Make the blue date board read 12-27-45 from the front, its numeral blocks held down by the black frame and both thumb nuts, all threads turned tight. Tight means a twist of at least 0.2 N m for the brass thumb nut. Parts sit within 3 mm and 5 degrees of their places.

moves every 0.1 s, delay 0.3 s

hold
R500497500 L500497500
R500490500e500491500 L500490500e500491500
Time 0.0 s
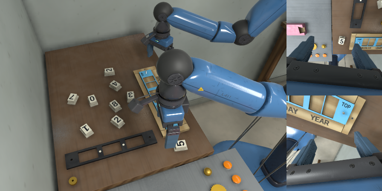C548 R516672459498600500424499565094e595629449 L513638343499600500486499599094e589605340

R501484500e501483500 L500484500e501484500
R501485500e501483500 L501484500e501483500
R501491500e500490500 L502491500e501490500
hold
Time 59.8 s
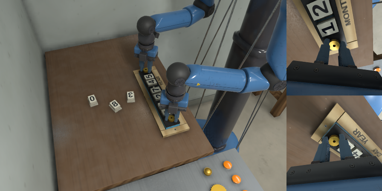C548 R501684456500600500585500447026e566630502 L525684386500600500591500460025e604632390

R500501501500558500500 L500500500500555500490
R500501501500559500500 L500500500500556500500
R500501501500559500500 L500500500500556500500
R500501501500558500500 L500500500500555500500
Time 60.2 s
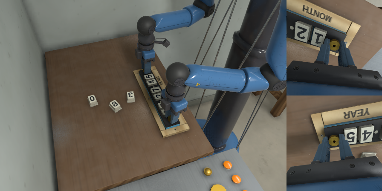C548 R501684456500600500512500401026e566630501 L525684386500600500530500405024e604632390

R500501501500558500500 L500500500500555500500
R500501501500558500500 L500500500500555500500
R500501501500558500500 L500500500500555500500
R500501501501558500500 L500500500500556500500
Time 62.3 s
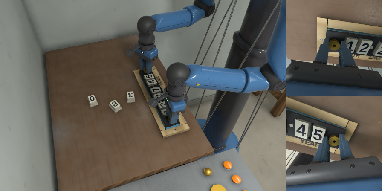C548 R501684456500600500425500567033e567630502 L525684386500600500472500596034e604632390

R500500500500487500500 L500499500500487500500
R500500500500463500500 L500499500500463500500
R500499500500447500500 L500500500500448500500
R500499500500443500500 L500500500500443500500
R500500500500443500500 L500500500500443500500
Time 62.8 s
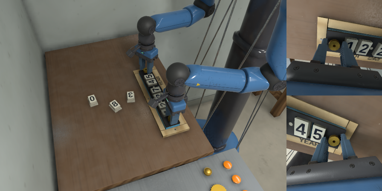C548 R501685456500600500416500554033e567630502 L525684386500600500457500590034e604632390

R500500500500443500500 L500500500500443500500
R500500500500443500500 L500500500500442500500
R500500500500442500500 L500500500500442500500
R500500500500442500500 L500500500500443500500
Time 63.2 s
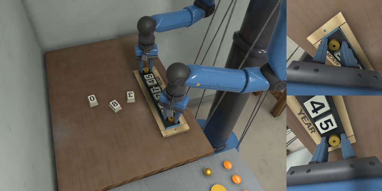C548 R501684456500600500405500470033e567630502 L525684386500600500403500526033e604632390

R500499500500443500500 L500500500500443500500
R499499499500443500500 L500500500500443500500
R499500499500443500500 L500499500500443500500
R500500500500443500500 L500499500500442500500
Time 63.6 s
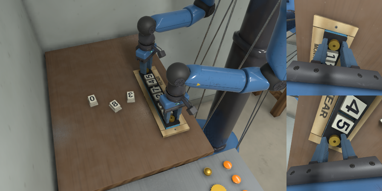C548 R501684456500600500474500404033e567630502 L525684386500600500426500432033e604632390

R501500500501443500500 L500500500500442500500
R501500500501442500500 L500500500500443500500
R500499500500442500500 L500500500500443500500
R500499500500443500500 L500500500500443500500
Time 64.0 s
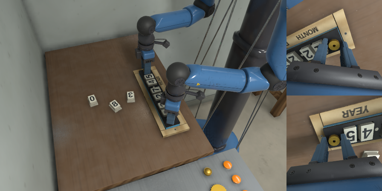C548 R501684456500600500548500412033e566630502 L525684386500600500495500400033e604632390

R500500500500443500500 L500500500500443500500
R500500500500442500500 L500499500500442500500
R500500500500443500500 L500499500500442501500
R500500500500443500500 L500500500500443501500
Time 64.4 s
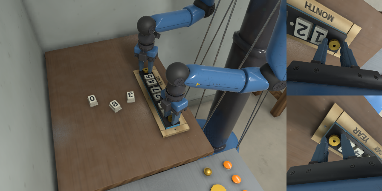C548 R501684456500600500600500493033e566630502 L525684386500600499581499441033e604632390

R500499500500442500500 L501500500500443500500
R500499500500443500500 L500500500500442500500
R500500500500443500500 L500500500500443500500
R500500501500443500500 L500500500500443500500
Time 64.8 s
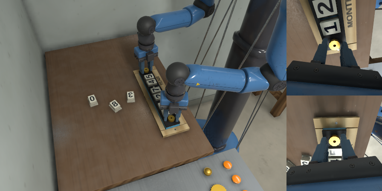C548 R501684455500600500576500565033e566630501 L525684386500600500599500515033e604632390

R500500501500443500500 L500500500500443501500
R501500500500456500500 L500500500500456501500
R501500500500479500500 L500499500500479500500
L500499500
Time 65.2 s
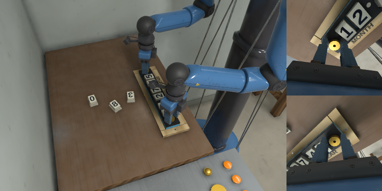C548 R501684456500600500498500600033e566630501 L525684386500600500551500586033e604632390

hold
hold
R500499500500502500484 L500500500500502500483
R500499500500504500500 L500500500500504500500
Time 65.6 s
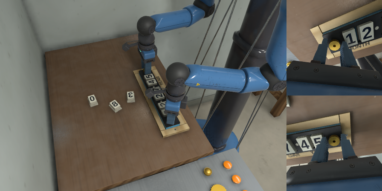C548 R501684456500600500469500595033e566630502 L525684386500600500524500597033e604632390

R500500500500508500500 L500500500500508500500
R500500500500512500500 L500500500500512500500
R500500500500523500500 L500500500500523500500
R500500500500534500500 L500500500500535500500
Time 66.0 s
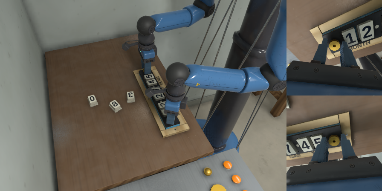C548 R501684456500600500475500597033e566630502 L525684386500600500530500595026e604632390

R500500500500544500500 L500500500500545500500
R500500500500550500500 L500500500500553500500
R500500500500553500500 L500500500500557500500
R500500500500553500500 L500500500500558500500
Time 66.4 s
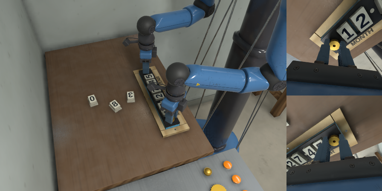C548 R501684456500600500524500597025e566630502 L525684386500600500573500569024e604632390

R500500500500553500500 L501500500500558500500
R500500500500553500500 L501500500500558500500
R499500500500553500500 L500500500500558500500
R499500500500554500500 L500500500500557500500
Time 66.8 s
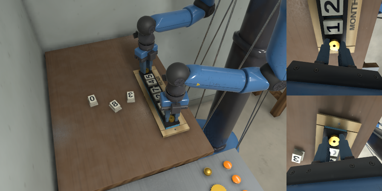C548 R501684456500600500587500549025e567630502 L525684386500600500599500487024e604632390

R499500500500554500500 L500500500500557500500
R500500500500553500500 L500500500500558500500
R500500500500553500500 L501500500500558500500
R500500500500553499500 L501500500500558500500
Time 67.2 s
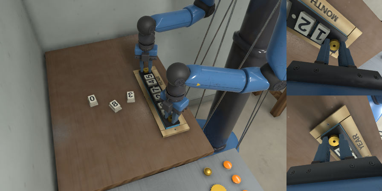C548 R501684456500600500591500459025e566630502 L525684386500600500543500410024e604632390

R500500500500553499500 L500500500500558500500
R499500500500554500500 L500500500499558500500
R499500500500554500500 L500500500499558500500
R500500500500553500500 L500500500500558500500
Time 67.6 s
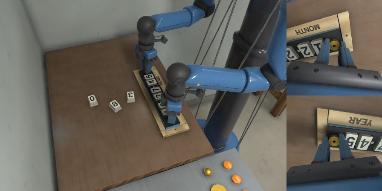C548 R501684456500600500533500406025e566630501 L525684386500600500456500410024e604632390

R500500500500553500500 L500500499500557500500
R500500500500554500500 L500500499500558500500
R500500501500553500500 L500500499500558500500
R500500501500553500500 L500500499500557500500
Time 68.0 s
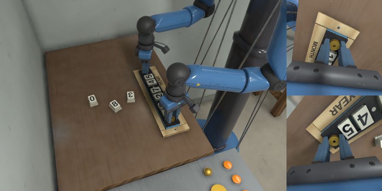C548 R501684456500600500453500412025e566630501 L525684386500600500403500477024e605632390

R500500501501553500500 L500500499499557500500
R500500501501553500500 L500500499499558500500
R500500500500554500500 L500500499500558500500
R500500500500554500500 L500500500500554500500
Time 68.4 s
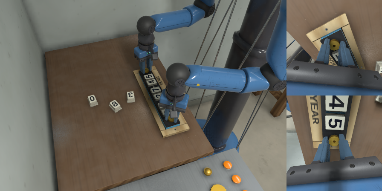C548 R501684456500600500403500474025e566630501 L525684386500600500421500561024e604632390

R500500500500553500500 L500500500500533500500
R500500500500549500500 L500500500500511500500
R500500500500530500500
R500500500500510500500
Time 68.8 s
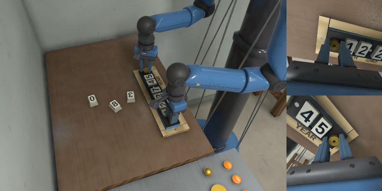C548 R501684456500600500410500544025e566630502 L525684386500600500471500596024e604632390

R500500500500502500500
hold
hold
R500500500500500500510 L500500500500500500510
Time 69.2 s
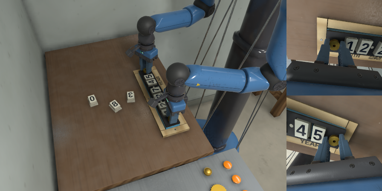C548 R501684456500600500426500567025e566630502 L525684386500600500472500596024e604632390

R500500500500500500508 L500500500500500500509
hold
hold
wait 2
R500500500500496500500 L500500500500496500500
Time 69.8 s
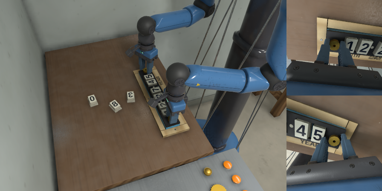C548 R501684456500600500426500567033e566630502 L525684386500600500472500596033e604632390

R500499500500475500500 L500499500500475500500
R500499500500453500500 L500499500500454500500
R500500500500445500500 L500500500500445500500
R500500500500443500500 L500500500500443500500
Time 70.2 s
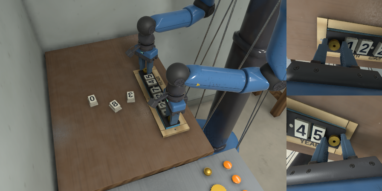C548 R501684456500600500421500561033e566630502 L525684386500600500465500594033e604632390

R500500500500442500500 L500500500500442500500
R500500500500443500500 L500500500500443500500
R500499500500443500500 L500500500500443500500
R500499500500443500500 L500499500500443500500
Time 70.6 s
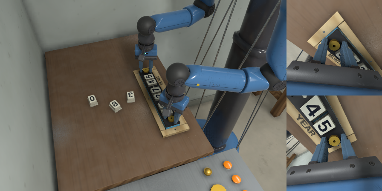C548 R501684456500600500402500481033e566630502 L525684386500600500407500536033e604632390

R500500500500442500500 L500499500500442500500
R500500500500442500500 L500500500500442500500
R500500500500443500500 L500500500500443500500
R500500500500443500500 L500500500500443500500
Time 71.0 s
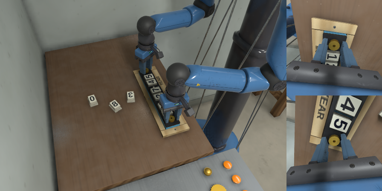C548 R501684456500600500453500412033e566630502 L525684386500600500413500450033e604632390

R500499500500443500500 L500499500500443500500
R500499500500443500500 L500499500500442500500
R500500500500443500500 L500500500500442500500
R501500500500442500500 L500500500500443500500
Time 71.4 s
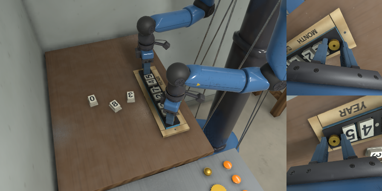C548 R501684455500600500538500408033e566630501 L525684386500600500483500401033e604632390

R501500500500442501500 L500500500500443500500
R500500501500443501500 L500500500500443500500
R500499500500443500500 L500500500500443500500
R500499500500443500500 L500499500500443500500
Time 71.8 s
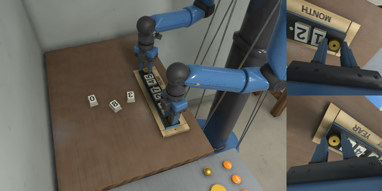C548 R501684455500600500596500471033e566630502 L525684386500600500566500425033e604632390

R500500500500442500500 L500499500500442501500
R500500500500442501500 L500500500500442501500
R500499500500443501500 L501500500500443500500
R500499500500443500500 L501500500500443500500
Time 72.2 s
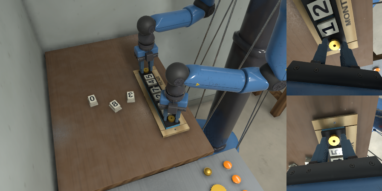C548 R501684456500600499583500556033e566630502 L525684386500600500600500503033e604632390

R500500500500443500500 L500499500500442500500
R500500500500447500500 L500499500500446500500
R500500500500467500500 L500500500500467500500
R500500500500489500500
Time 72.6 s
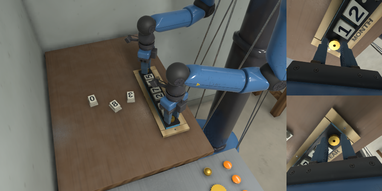C548 R501684455500600499509501600033e566630502 L525684386500600500560500580033e604632390

hold
hold
R500500500500502500483 L500500500500502500483
R500500500500504500500 L500500500500504500500
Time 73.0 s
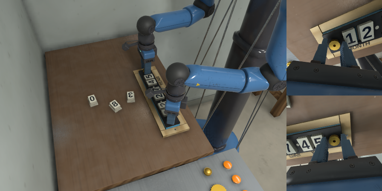C548 R501684455500600500469500595033e566630501 L525684386500600500524500597033e604632390

R500499500500507501500 L500499500500508500500
R500499500500512500500 L500499500500512500500
R500500500500523500500 L500500501500522500500
R500500501500535500500 L500500500500534500500
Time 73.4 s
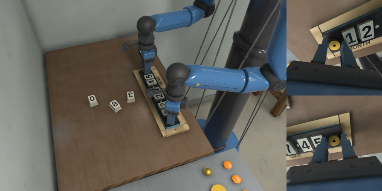C548 R501684456500600500473500596033e566630502 L525684386500600500529500596033e604632390

R500500501500546500500 L500500500500546500500
R500500501500554500500 L500500500500554500500
R500500501500557500490 L500500501500557500490
R500500501500557500500 L500500500500558500500
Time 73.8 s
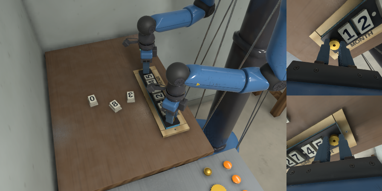C548 R501684455500600500516500599024e566630502 L525684386500600500565500576024e604632390

R500500500500557500500 L500500500500558500500
R500500500500558500500 L500500500500557500500
R500500501500558500500 L500500500500558500500
R500500501500558500500 L500500500500558500500
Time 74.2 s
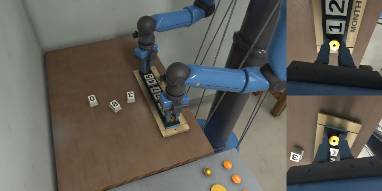C548 R501684456500600500586501551024e567630502 L525684386500600500600500498024e604632390

R500500501500558500500 L501500500500557500500
R500500501500558500500 L501500500500558500500
R500500501499558500500 L501500500500558500500
R500500500499557500500 L501500500500558500500
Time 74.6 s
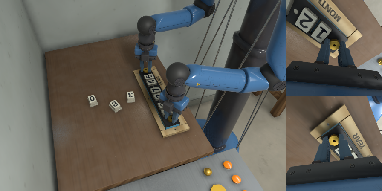C548 R501684456500600500594500465024e566630502 L525684386500600500562500421024e604632390

R501500500500558499500 L501500500500558500500
R501500500500558499500 L500500500500557500500
R500500500500557500500 L500500500500557500500
R500500500500557500500 L500500499499558500500
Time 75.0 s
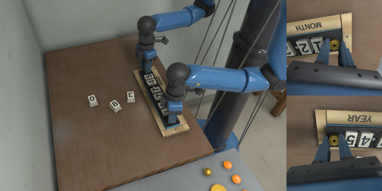C548 R501684456499600500532500405024e566630502 L525684386500600500477500403024e605632390

R500500500500558500500 L500500499499558500500
R500500500500558500500 L500500499500558500500
R500500500500558500500 L500500499500558500500
R500500500500558500500 L500500499500558500500
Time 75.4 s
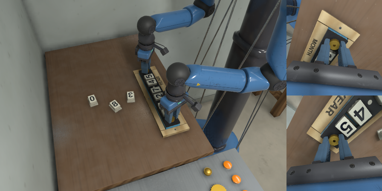C548 R501684456500600500438500422024e566630502 L525684386500600500406500467024e604632390

R500500500499558500500 L500500499500558500500
R500500500499558500500 L500500499500558500500
R500500500500557500500 L500500499500557500500
R500500500500553500500 L500500499500553501500
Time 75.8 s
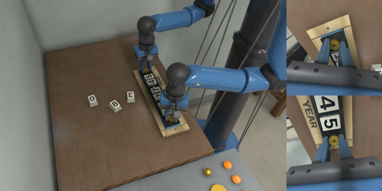C548 R501684456500600500401500488024e567630502 L525684386500600500410500543024e604632390

R499500500500534500500 L500500500500533501500
L500500500500511500500
hold
hold
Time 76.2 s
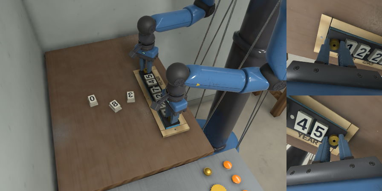C548 R501684456500600499423500564024e567630502 L525684386500600500468500595024e605632390

R500500500500500500510 L500500500500500500510
R500500500500500500509 L500500499500500500509
hold
hold
hold
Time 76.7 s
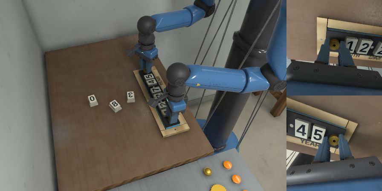C548 R501684456500600499426500567025e567630502 L525684386500600500472500596024e604632390

hold
R500500500500487500500 L500500501500487500500
R500500500500463500500 L500500501500464500500
R500500500500448500500 L500500500500448500500
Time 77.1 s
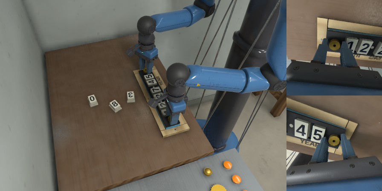C548 R501684456500600499426500567033e567630502 L525684386500600500472500596033e604632390

R500500500501444500500 L500499500500443500500
R500499500501443500500 L500499500500443500500
R501499500500442500500 L500500500500443500500
R501500500500442500500 L500500500500442500500
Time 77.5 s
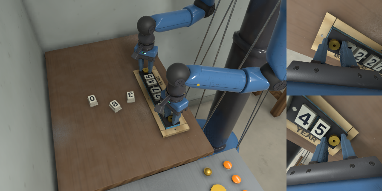C548 R501684456500600500401500514033e566630502 L525684386500600500423500564033e605632390

R500500500500443500500 L500500500500442500500
R500500500500442500500 L500500500500442500500
R500500500500442500500 L500500500500443500500
R500500500500443500500 L500499500500443500500
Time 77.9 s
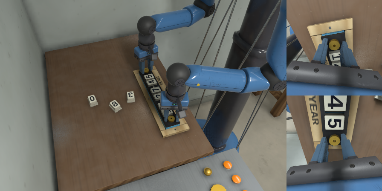C548 R501684456500600500426500432033e566630502 L525684386500600500402500481033e605632390

R500499500500443500500 L500499500500443500500
R500499500500443500500 L500500500500443500500
R500500500500443500500 L500500500501442500500
R500500500501443500500 L500499500501443500500
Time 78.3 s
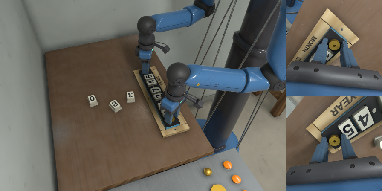C548 R501684456500600500506500400033e567630502 L525684386500600500452499412033e605632390

R500500500501442500500 L500499500500443500500
R500500500500442500500 L500500500500442500500
R500499501500443500500 L500500500500442500500
R500499501500443500500 L500500500500443500500
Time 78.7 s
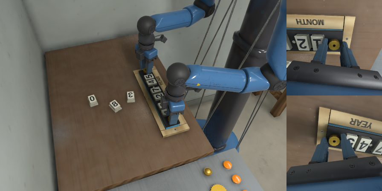C548 R501684456500600500581500441033e566630502 L525684386500600500538500407033e604632390

R500500500500442500500 L500500501500443500500
R500500500500442500500 L500500500500443500500
R500500500500443500500 L500499500500442500500
R500500500500443500500 L500499500500442500500
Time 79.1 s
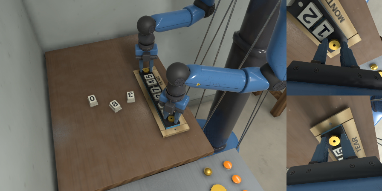C548 R501684456500600500597500526033e566630502 L525684386500600500596500471033e604632390

R500500500500443501500 L500500500500443501500
R500499500500442501500 L501500500500443501500
R500499500500442500500 L501500500500443500500
R500500500500456500500 L500500500500455500500
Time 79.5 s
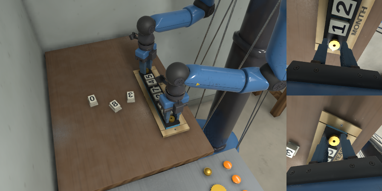C548 R501684456500600500541500591033e566630502 L525684386500600500583500556033e604632390

R500500500500480500500 L499499500500479500500
R500500500500495500500
L500500500
hold
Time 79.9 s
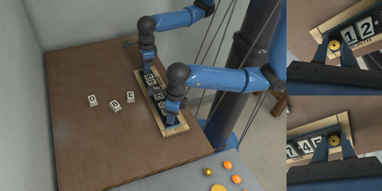C548 R501684456500600500471500596033e567630502 L525684386500600500525500597033e604632390

R500499500500501500483 L501500500500501500483
R500499500500503500500 L500500500500503500500
R500500500500506500500 L500500500500506500500
R500500500500509500500 L500500500500509500500
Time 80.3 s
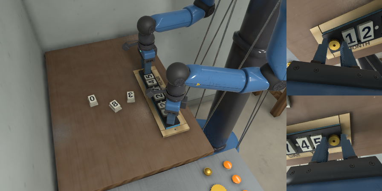C548 R501684456500600500470500595033e566630502 L525684386500600500525500597033e604632390

R500500500500517500500 L500499500500517500500
R500500501500529500500 L500499500500528500500
R501500501500541500500 L500500500500540500500
R501500500500550500500 L500500500500550500500
